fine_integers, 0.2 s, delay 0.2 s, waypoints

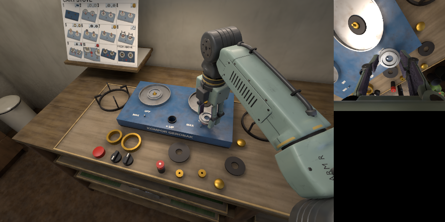R 731 69 130, -1 0 -100, -31 -95 0, 52. Base. Camera 390 -68 554, 49 46 -74, 62 -78 -8
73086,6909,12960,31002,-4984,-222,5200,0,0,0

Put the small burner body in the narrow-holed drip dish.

81219,11559,13615,31016,-4995,-34,4219,-13,38,0
